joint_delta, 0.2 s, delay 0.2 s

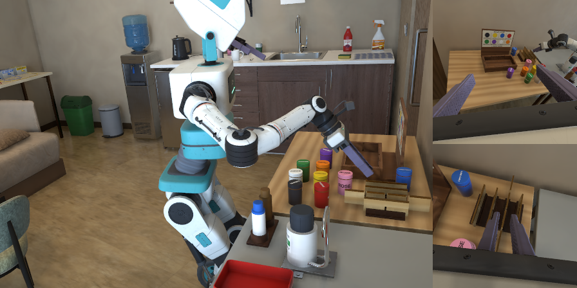R joints 67 58 -66 112 -134 79 59, 586 -306 929, 63 -11 -77, -15 -99 2, 23. L joints -17 66 107 136 -43 97 37, 223 296 1221, 73 -53 -42, -43 -85 32, 128. Torso joints 323. Base. Camera 319 -1446 1459, -16 92 -35, 99 14 -8

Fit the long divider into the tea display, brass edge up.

R476447487417473489531500 L500499500500500500500500 B500500500
